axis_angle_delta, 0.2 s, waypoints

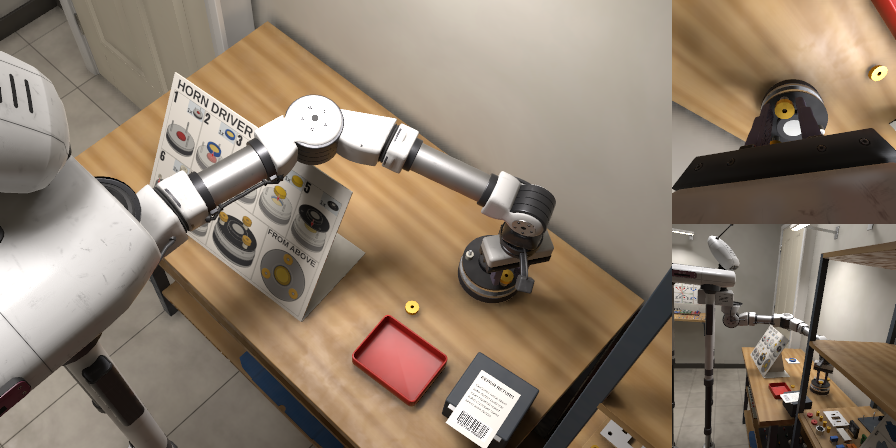R 753 -383 894, 1 1 -100, -83 56 -1, 33. Base. Camera 62 -655 2195, 36 37 -85, 70 -72 -1

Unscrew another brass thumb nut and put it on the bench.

position: 0.0 0.0 0.1; rotation: 0.01 0.01 -1.00 30.4
